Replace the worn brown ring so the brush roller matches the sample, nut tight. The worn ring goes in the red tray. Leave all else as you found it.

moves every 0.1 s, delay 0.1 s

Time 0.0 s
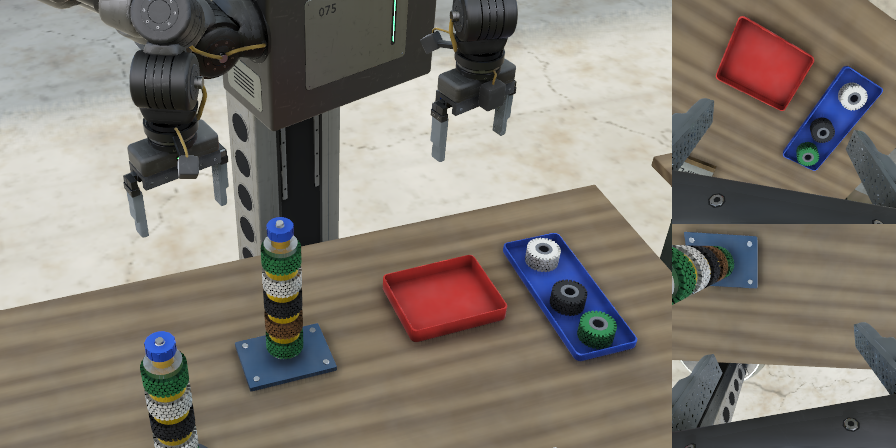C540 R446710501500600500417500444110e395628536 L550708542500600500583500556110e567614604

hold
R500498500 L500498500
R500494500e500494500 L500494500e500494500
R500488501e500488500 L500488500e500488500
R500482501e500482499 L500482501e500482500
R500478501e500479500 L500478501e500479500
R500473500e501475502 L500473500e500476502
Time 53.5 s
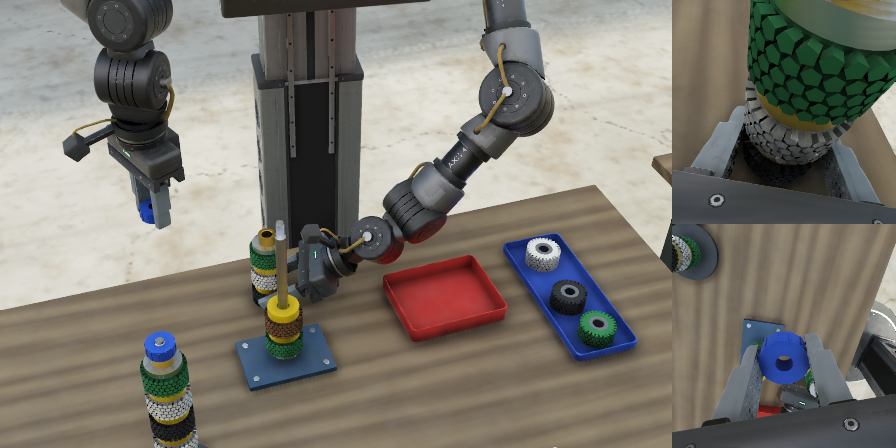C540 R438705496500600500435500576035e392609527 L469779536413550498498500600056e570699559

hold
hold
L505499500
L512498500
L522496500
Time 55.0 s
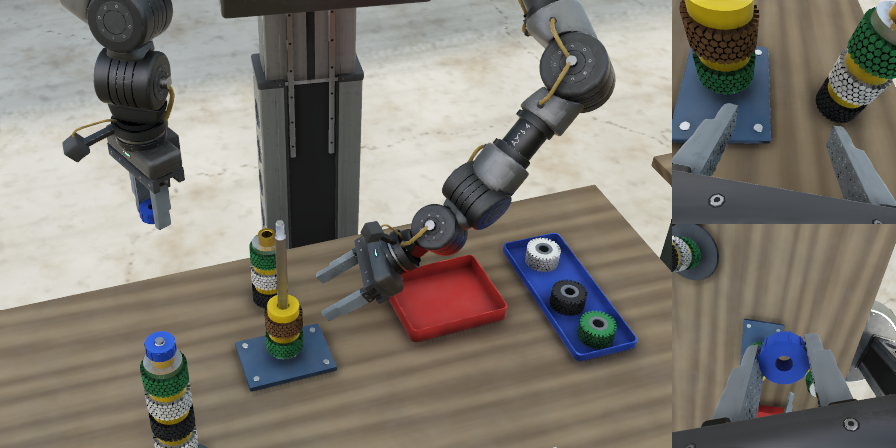C540 R438705496500600500435500576035e392609527 L495764516420558489486499599074e589681553

L502484467500494494500
L491490476
L481495483500498499500
L473499489
L470501492
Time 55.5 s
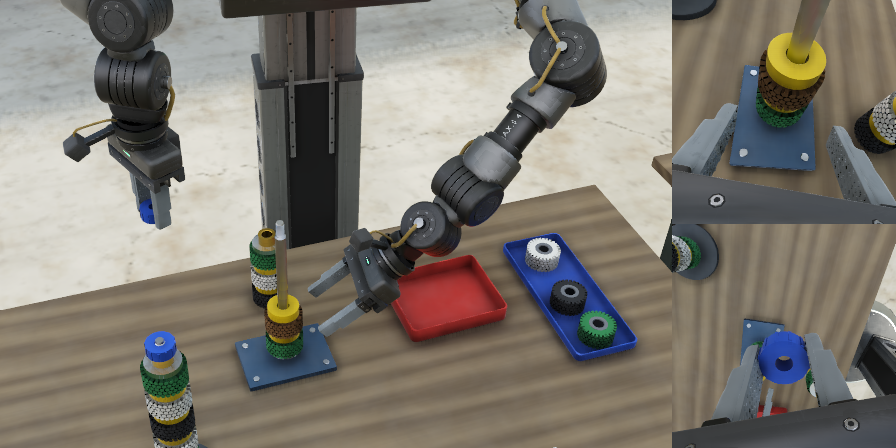C540 R438705496500600500435500576035e392609527 L490759503424563484480500598074e581677548

L471501495
L475501496
L481500496
L486500497
L493500499
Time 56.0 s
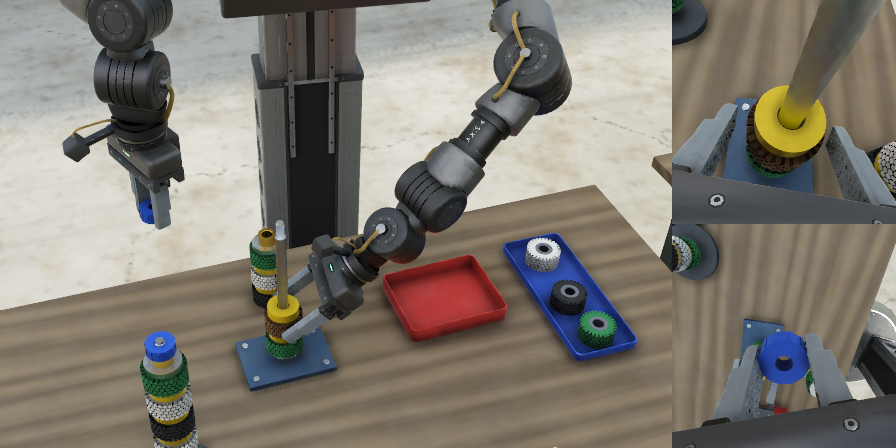C540 R438705496500600500435500576035e392609527 L478760501424563484480500598074e571679547

L497500500
L500500500
L500500500500500500460
L500500500500500500460
L500500500500500500460
L500500500500500500460
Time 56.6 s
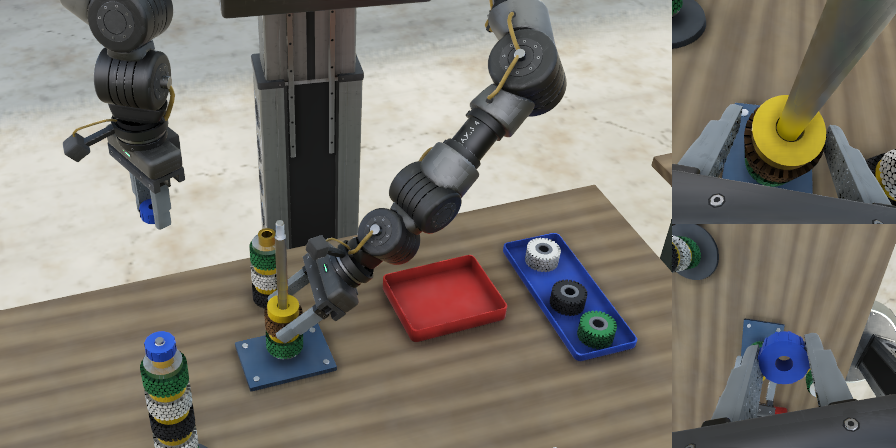C540 R438705496500600500435500576035e392609527 L477760501424563484480500598057e569679547

L501500500500500500490
L501500500500500500490
L500500500500500500490
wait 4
L500495501
L500489501
L501481500
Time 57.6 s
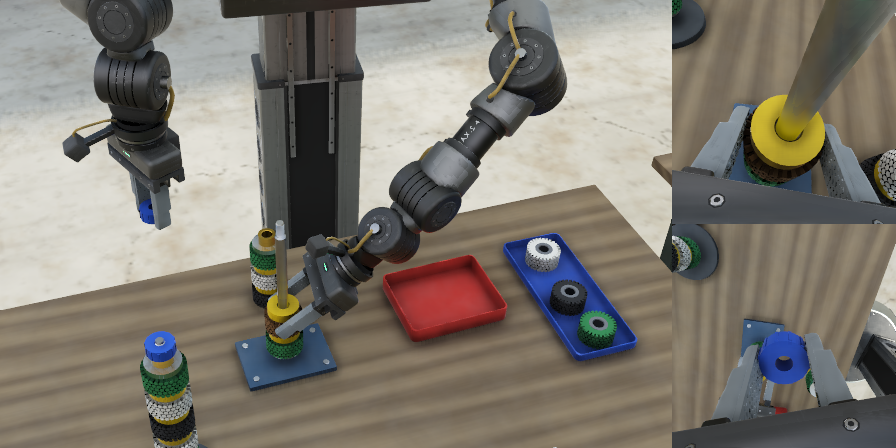C540 R438705496500600500435500576035e392609527 L477759501424563484480500598056e569679547

L501474500e508479492
L500466500
L500459500
L500452500
L500448500
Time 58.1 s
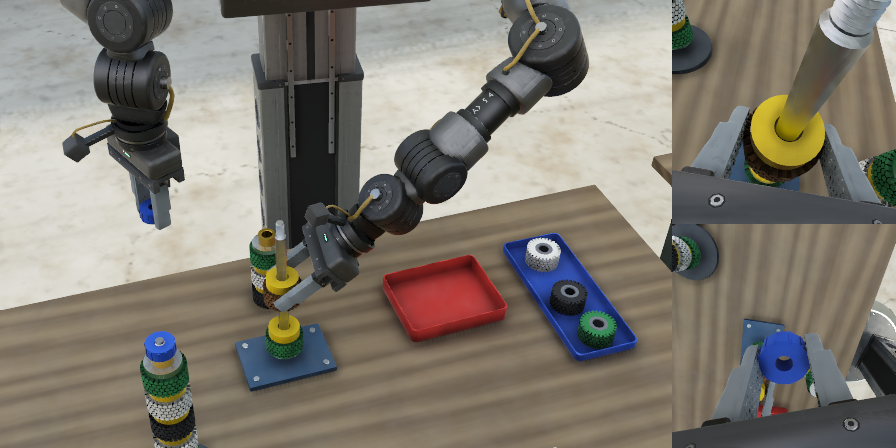C540 R438705496500600500435500576035e392609527 L477743501424563484479500598056e574668543

L500446500
L500446500
L501447500
L500449501
L500455500
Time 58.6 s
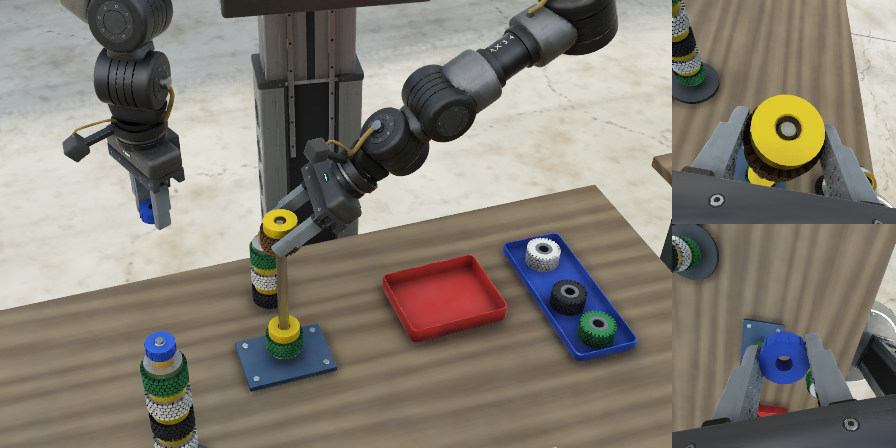C540 R438705496500600500435500576035e392609527 L477715501424563484479500598056e581650541

L501462501
L503471502
L506479503
L511490505500499500500
L517501507
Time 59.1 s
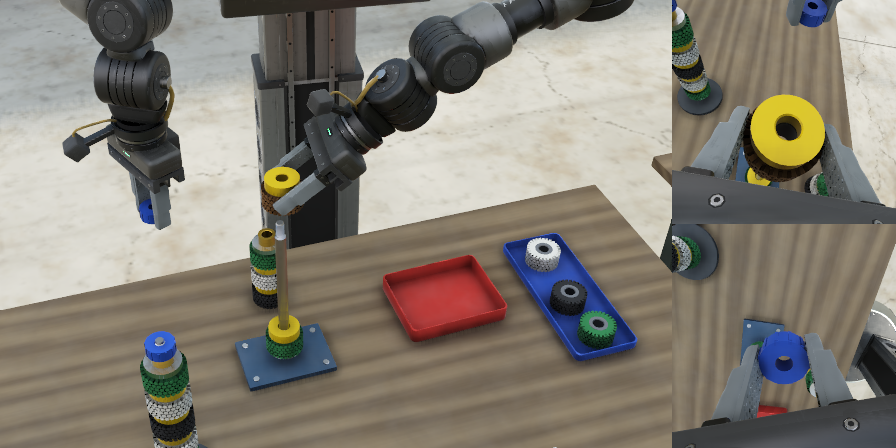C540 R438705496500600500435500576035e392609527 L479699502424563484479500598056e586637542

L522512510500498500500e520503507
Re500500500 L526519512
L529526514500498500500
L533529515500498500500
L537536518501497500500
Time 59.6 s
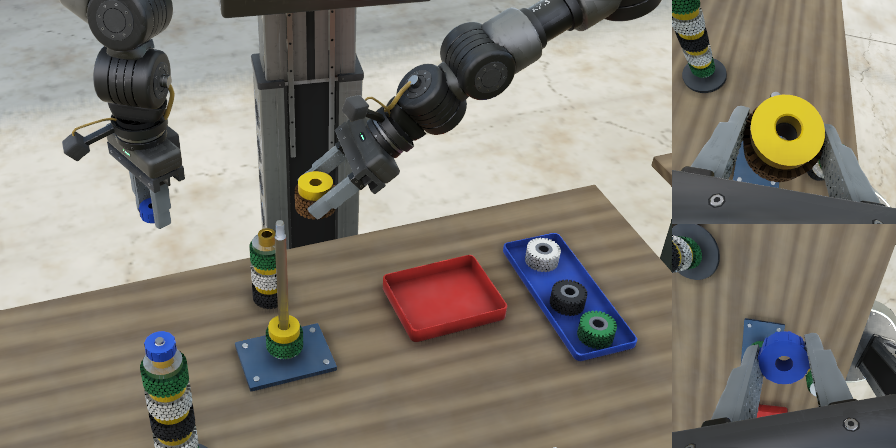C540 R438705496500600500435500576035e392609527 L493710508425563481476500597056e598642546

L538533518500497500500
L538533518500497500500
L538533518500498500500
L538534518500498500500
L537533517500497500500
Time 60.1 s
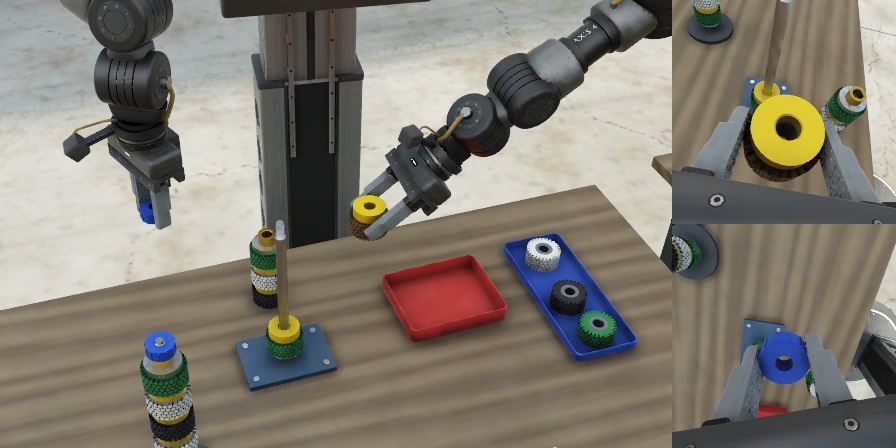C540 R438705496500600500435500576035e392609527 L511725517425563478472500596056e612651555

L537534518500497500500
L537533517500497500500
L538534518500497500500
L537533517500497500500
L535531516e516513523
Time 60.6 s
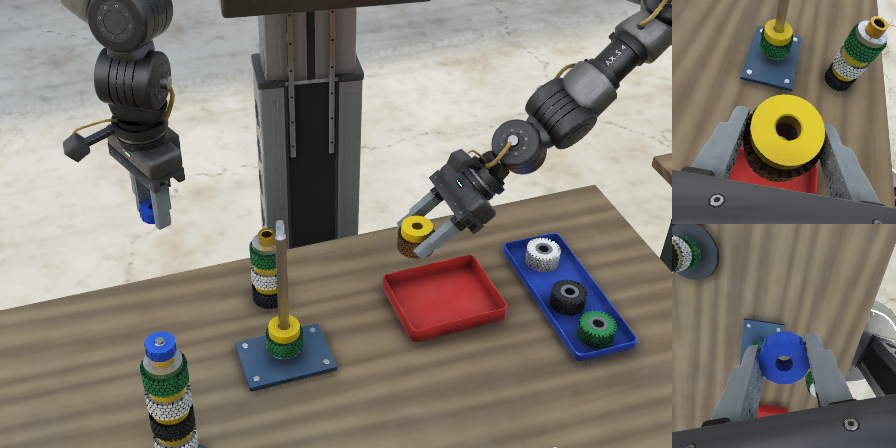C540 R438705496500600500435500576035e392609527 L530743525427563474466500594056e625662568

L532528515500498500500e513510520
L526523511500498499500
L521519510500498499500
L515514507
L510510506500499500500
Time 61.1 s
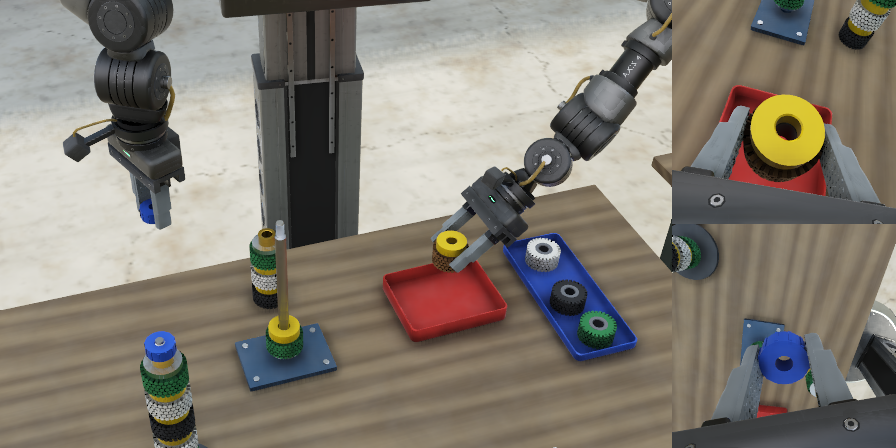C540 R438705496500600500435500576035e392609527 L544755532428563471463500593056e631667578

L505504502
hold
hold
hold
L497504499
L494509498
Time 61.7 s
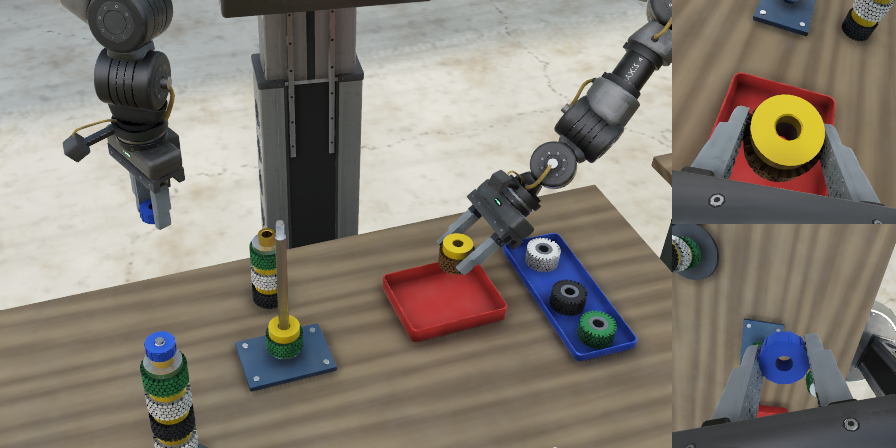C540 R438705496500600500435500576035e392609527 L546757533428563471463500593056e632668580

L491516497
L489522495
L489528495500500501500
L490530496
L494526498500500500500
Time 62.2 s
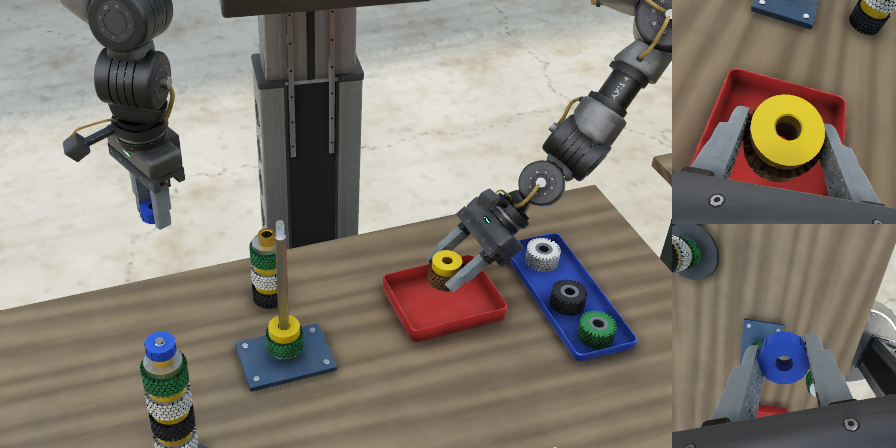C540 R438705496500600500435500576035e392609527 L542766531428563471463500593056e626676577

L498521499
L500515500
L500511500
L500506500
hold
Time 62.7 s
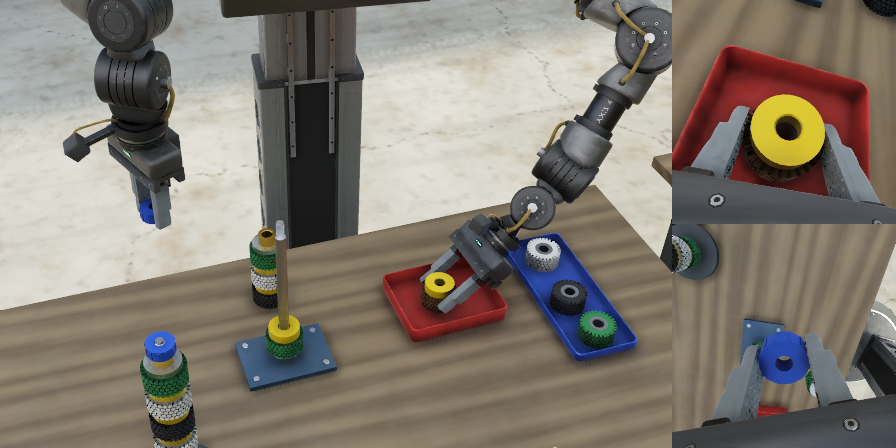C540 R438705496500600500435500576035e392609527 L540777530428563471463500593056e621683576

hold
hold
L501499501500500500510
hold
L500500500
hold
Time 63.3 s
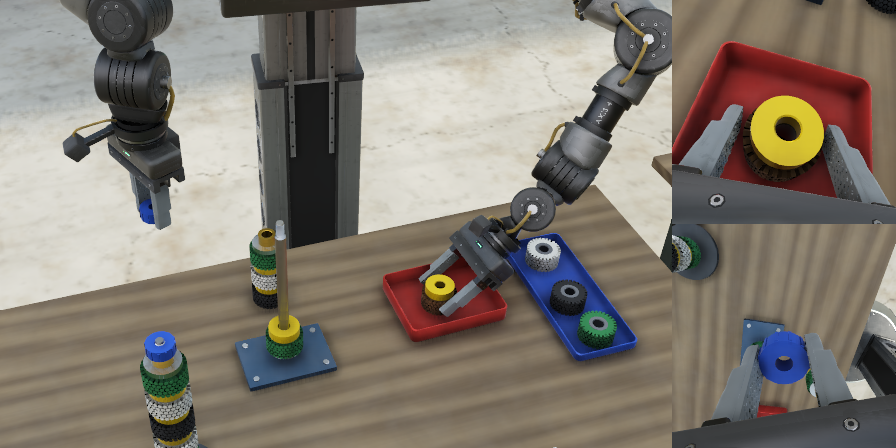C540 R438705496500600500435500576035e392609527 L540777530428563471463500593066e621684576

L500499500
L500495500
L501491500
L501488501
L501488501
L500489501
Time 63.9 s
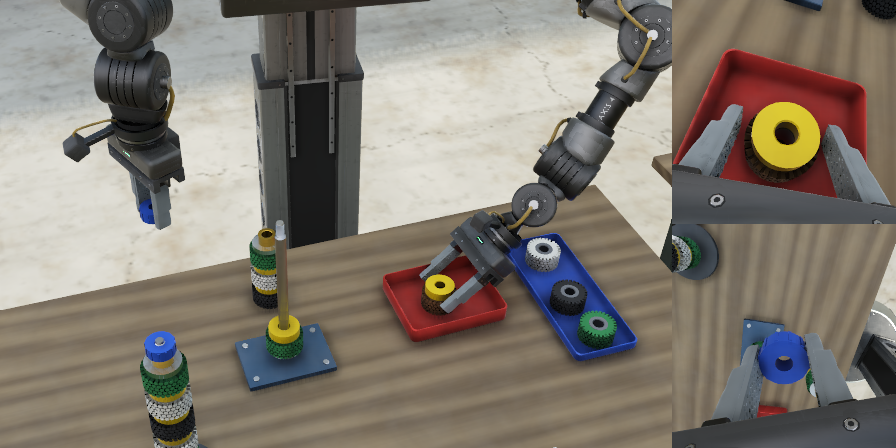C540 R438705496500600500435500576035e392609527 L540774530428563471463500593066e622682577

L501493500
L501497500
hold
L500500500500501500460
L500500500500500500460
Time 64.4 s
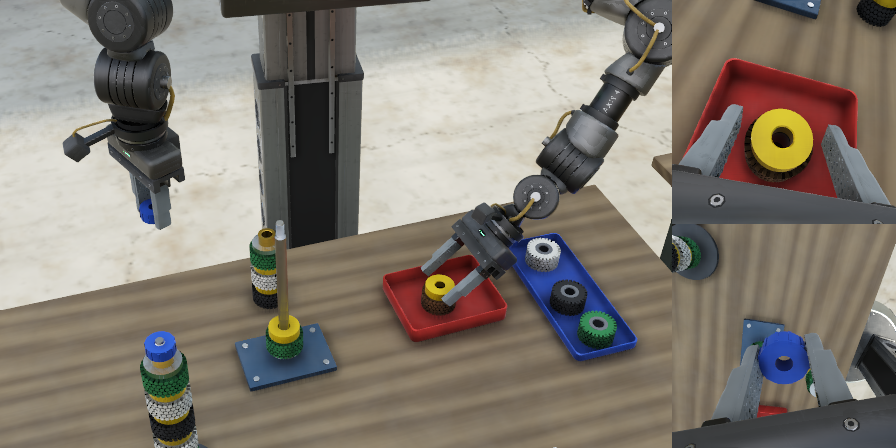C540 R438705496500600500435500576035e392609527 L541771530428563471463500593066e624680577

L500500500500500500460
L500500501500500500460
L500500500500500500490
L500500500500500500490
L500500500500500500490
hold
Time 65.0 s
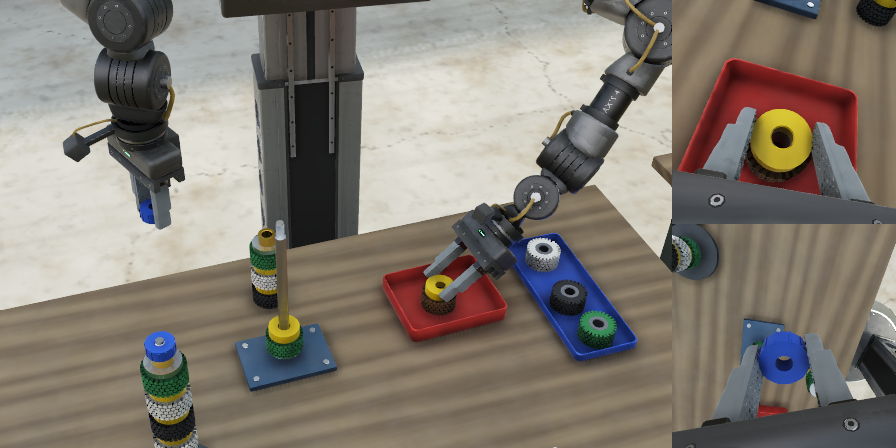C540 R438705496500600500435500576035e392609527 L541771530428563472463500593046e624680577

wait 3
L500495500e501494497
L500488501
L502479501
L505475504
L511476508500497500500
L519482514500493500500
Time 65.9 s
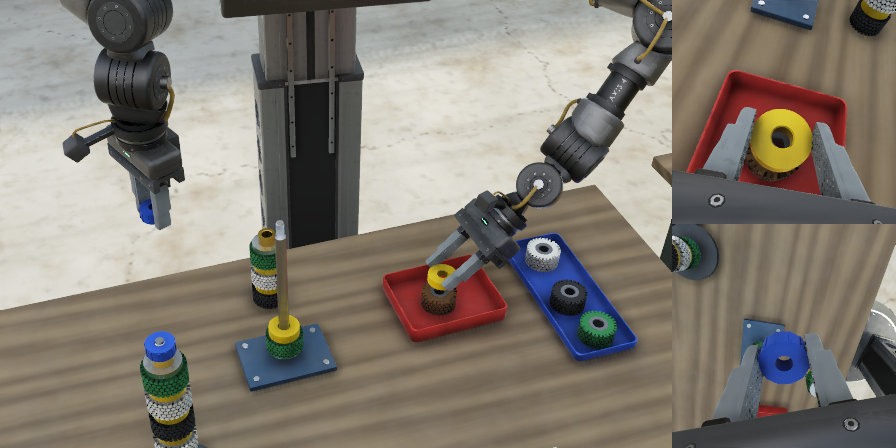C540 R438705496500600500435500576035e392609527 L542764531428563471463500593046e627674577

L528490519500490501500
L535498524500489501500
L541502528500487500500
L544503530500486500500e523495545
L545503531499486500500e521496550
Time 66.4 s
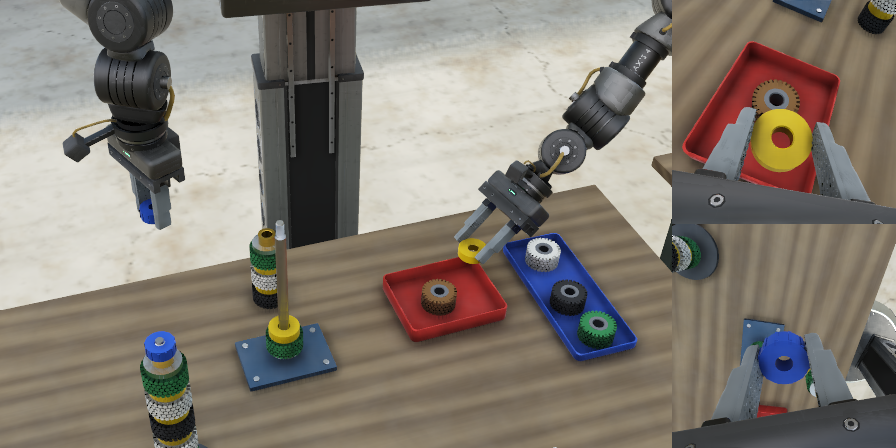C540 R438705496500600500435500576035e392609527 L557759541434563459447500585046e639670594

L545503531499486500500e518497553
L546503531500485500500
L546503531500485500500
L544503530500486500500
L542503529500487500500
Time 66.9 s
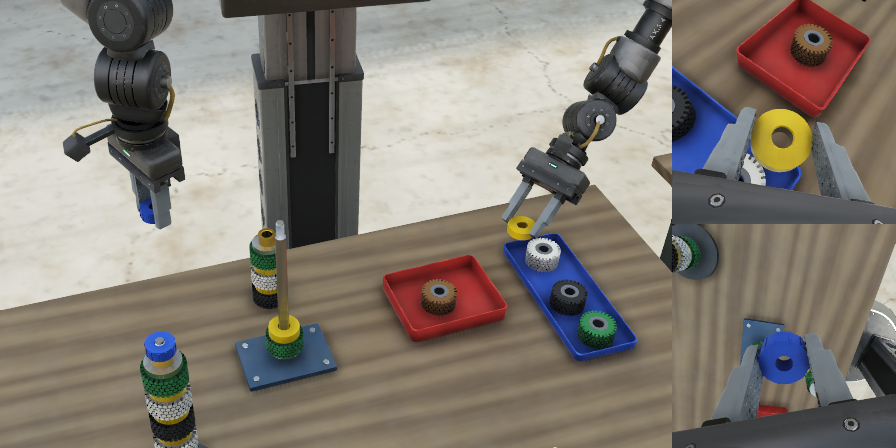C540 R438705496500600500435500576035e392609527 L582761559448563442426500567046e649666623

L536502525500488500500
L530502521500490500500
L521502515500493500500
L514501509500496500500
L507500504
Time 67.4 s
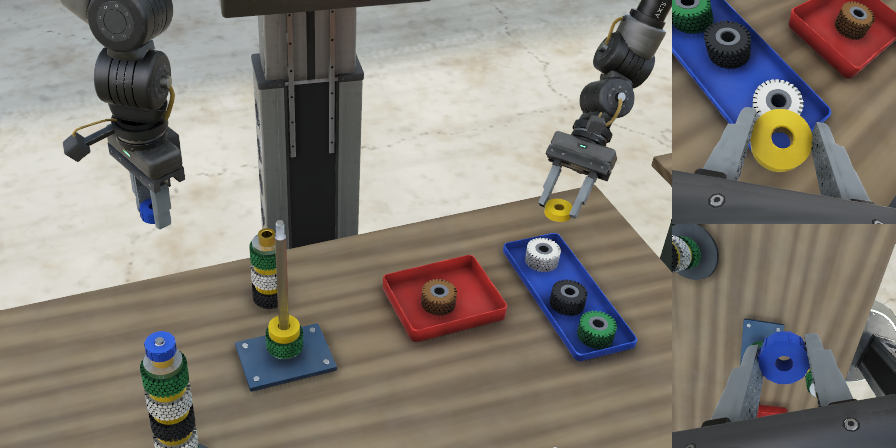C540 R438705496500600500435500576035e392609527 L597762569458563435416500554046e650663632

L502500502500499500500
hold
hold
L498501496
L495502492
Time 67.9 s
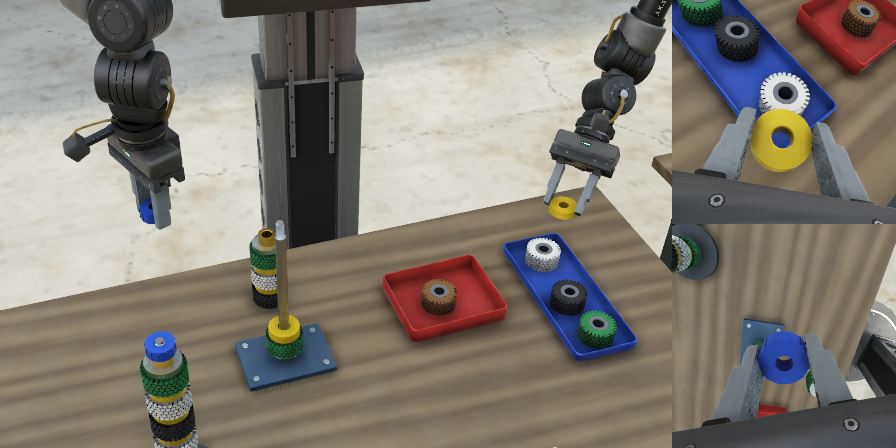C540 R438705496500600500435500576035e392609527 L599762571460563434415500552046e650662633

L492503487
L489504483
L486505479e496511481
L485506477e495512478
L486507479
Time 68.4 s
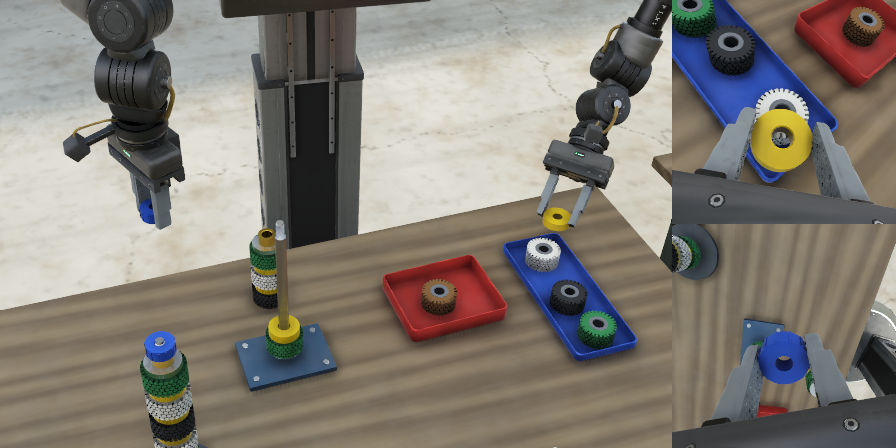C540 R438705496500600500435500576035e392609527 L595764564459563434415500552046e649666628

L489508484
L493509490
L496510494
L498510497
L499508499
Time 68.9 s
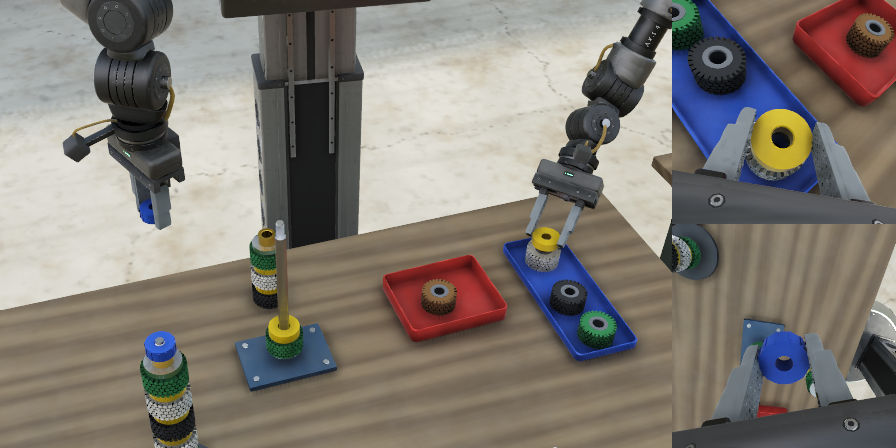C540 R438705496500600500435500576035e392609527 L590768556459563434415500552046e647672620

L500505500
hold
L500500500
hold
L500500500500500500520
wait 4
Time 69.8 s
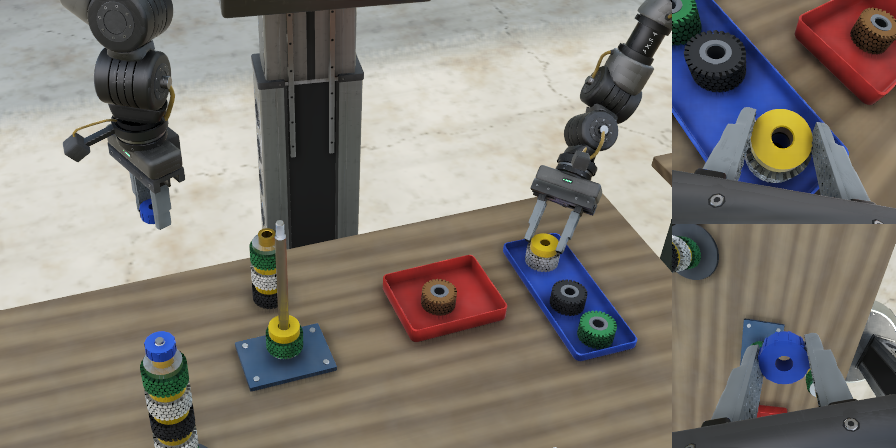C540 R438705496500600500435500576035e392609527 L590771555460563434415500552046e646674619

hold
hold
hold
hold
L500503500
L499506500
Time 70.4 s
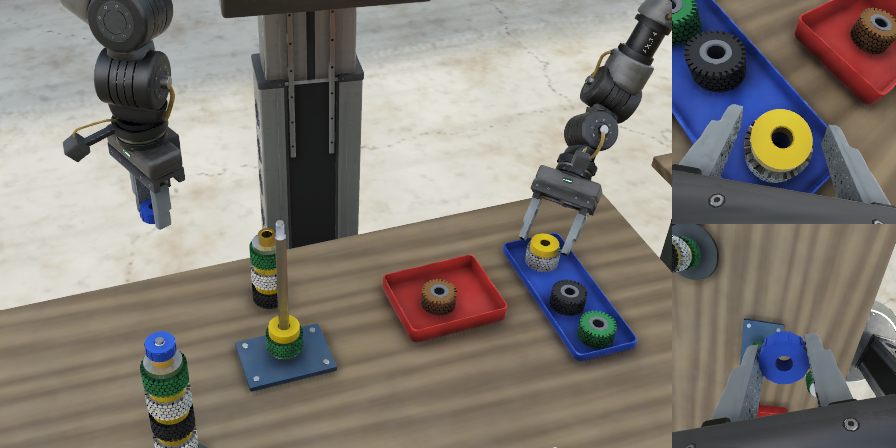C540 R438705496500600500435500576035e392609527 L590771555460563434415500552066e646674619

L499511500
L499513500
L499512500
L500509500
hold
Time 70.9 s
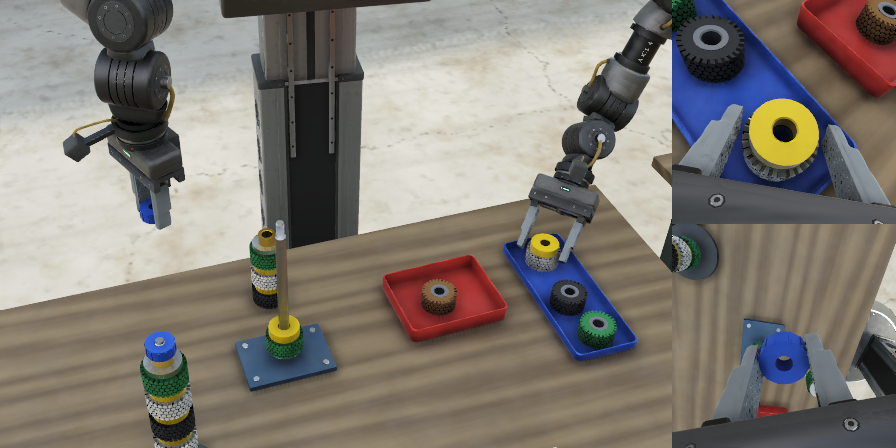C540 R438705496500600500435500576035e392609527 L589776555459563434415500552066e644678617

hold
hold
L500500500500500500460
L500500500500500500460
L500500500500500500460
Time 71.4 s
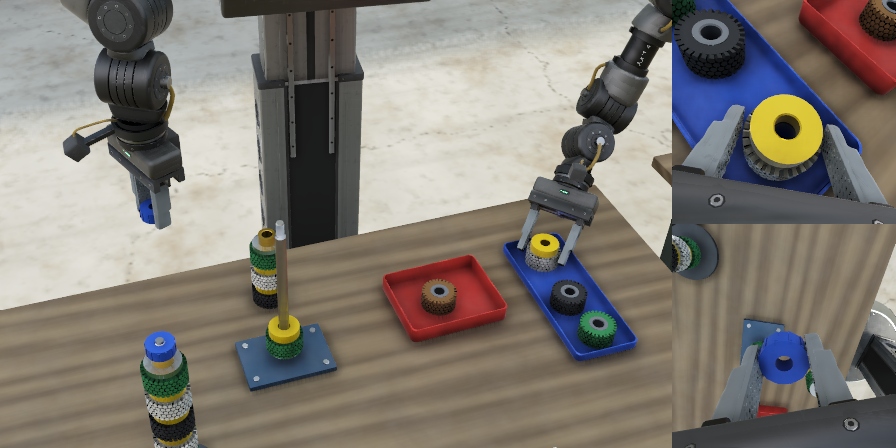C540 R438705496500600500435500576035e392609527 L589777555460563434415500552056e644678617

L500500500500500500490
L500500500500500500490
L500500500500500500490
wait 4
L500496500
L500490500
L500482500
L499476500
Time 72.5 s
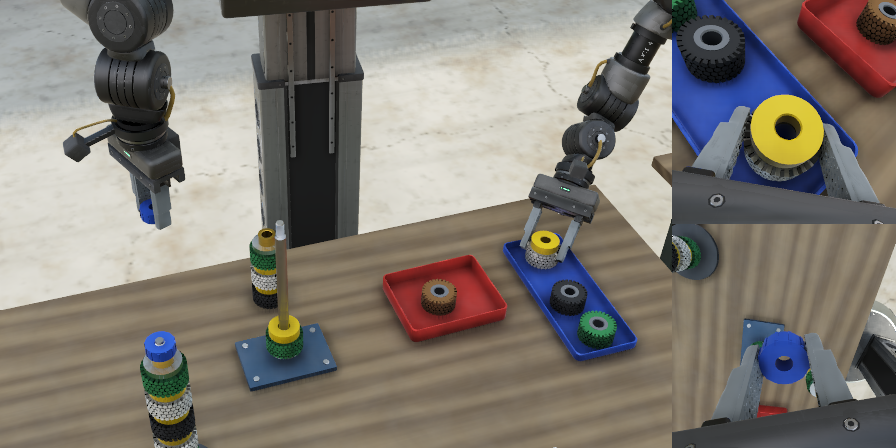C540 R438705496500600500435500576035e392609527 L589775555460563434415500552056e644677618

L497470499
L494467497
L487467494500503500500
L480470490500505500500e504485495
L472475486500507500500e500492485
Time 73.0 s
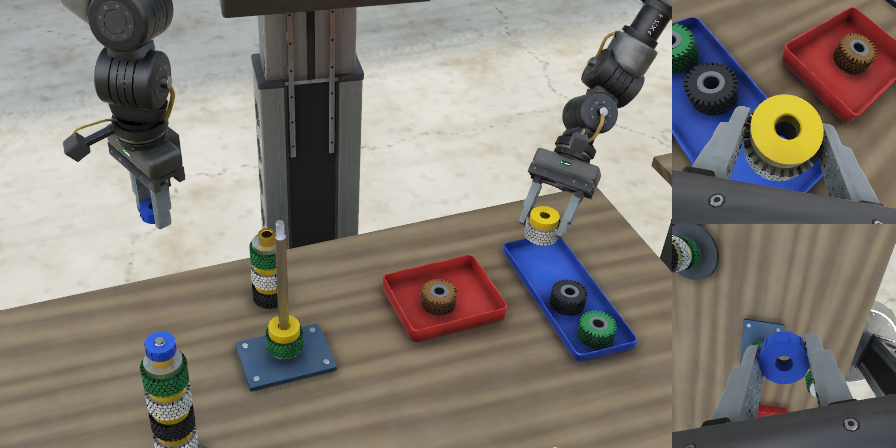C540 R438705496500600500435500576035e392609527 L586759554458563434416500554056e648668622

L465478483500508500500
L462479481500508500500
L461479481500508500500
L460479481500509500500
L459478481500509500500
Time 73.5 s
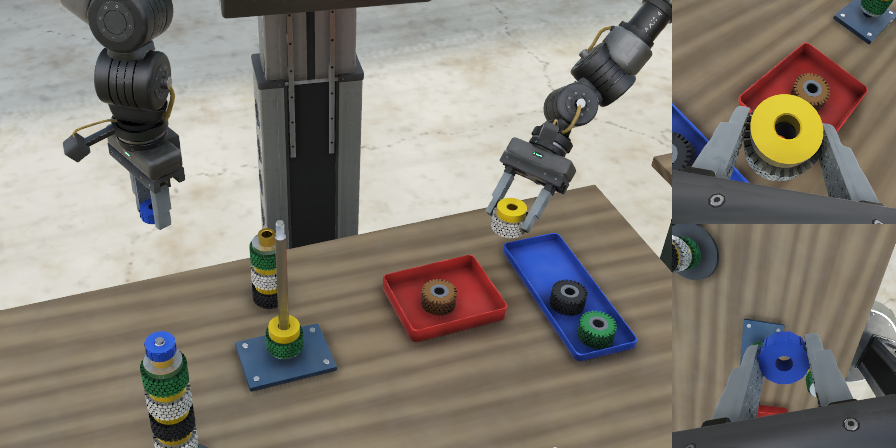C540 R438705496500600500435500576035e392609527 L565747544449563442425501566056e646666609

L461479481500508500500e489497464
L460478481500508500500e487495461
L460478481500508501500e485494461
L461479481500508500500e483493461
L462479482500508500500e480491460
